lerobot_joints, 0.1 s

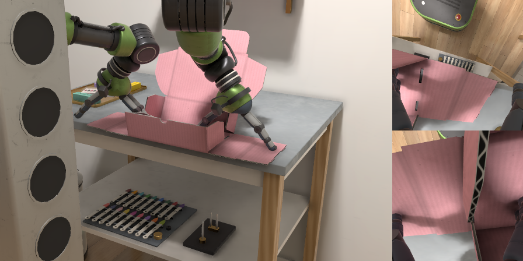R joints -23 8 64 -37 -89 -57, 468 -132 757, 8 0 -100, 4 100 1, 126, tips 0 -103 127, 12 103 128, -12 102 128. L joints -21 -2 78 -35 -102 -55, 387 175 772, -1 6 -100, -22 97 6, 126, tips 0 103 127, 12 -101 129, -12 -102 129. Torso joints 742. Base. Camera -512 -556 1170, 83 45 -34, 48 -88 2
{"right_j1.pos": -22.9, "right_j2.pos": 8.3, "right_j3.pos": 64.2, "right_j4.pos": -37.0, "right_j5.pos": -88.9, "right_j6.pos": -56.8, "right_grip.pos": 100, "right_thumb_x.pos": 0.0, "right_thumb_y.pos": -103.1, "right_thumb_z.pos": 126.6, "right_index_x.pos": 11.5, "right_index_y.pos": 102.5, "right_index_z.pos": 128.2, "right_middle_x.pos": -11.5, "right_middle_y.pos": 102.4, "right_middle_z.pos": 128.4, "left_j1.pos": -21.4, "left_j2.pos": -1.9, "left_j3.pos": 78.2, "left_j4.pos": -35.4, "left_j5.pos": -101.5, "left_j6.pos": -55.0, "left_grip.pos": 100, "left_thumb_x.pos": 0.0, "left_thumb_y.pos": 103.1, "left_thumb_z.pos": 126.6, "left_index_x.pos": 11.5, "left_index_y.pos": -101.2, "left_index_z.pos": 129.3, "left_middle_x.pos": -11.5, "left_middle_y.pos": -102.3, "left_middle_z.pos": 128.6, "t1.pos": 742.1, "forward.pos": 0.0, "left.pos": 0.0, "turn_left.pos": 0.0}

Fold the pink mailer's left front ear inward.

{"right_j1.pos": -23.4, "right_j2.pos": 9.3, "right_j3.pos": 60.9, "right_j4.pos": -37.9, "right_j5.pos": -88.3, "right_j6.pos": -55.1, "right_grip.pos": 100, "right_thumb_x.pos": 0.0, "right_thumb_y.pos": -99.2, "right_thumb_z.pos": 129.6, "right_index_x.pos": 11.5, "right_index_y.pos": 93.8, "right_index_z.pos": 134.1, "right_middle_x.pos": -11.5, "right_middle_y.pos": 102.7, "right_middle_z.pos": 127.9, "left_j1.pos": -21.0, "left_j2.pos": -1.9, "left_j3.pos": 78.4, "left_j4.pos": -35.5, "left_j5.pos": -101.4, "left_j6.pos": -55.7, "left_grip.pos": 100, "left_thumb_x.pos": 0.0, "left_thumb_y.pos": 103.2, "left_thumb_z.pos": 126.1, "left_index_x.pos": 11.5, "left_index_y.pos": -103.0, "left_index_z.pos": 127.6, "left_middle_x.pos": -11.5, "left_middle_y.pos": -102.3, "left_middle_z.pos": 128.0, "t1.pos": 741.2, "forward.pos": 0.0, "left.pos": -0.2, "turn_left.pos": 0.0}
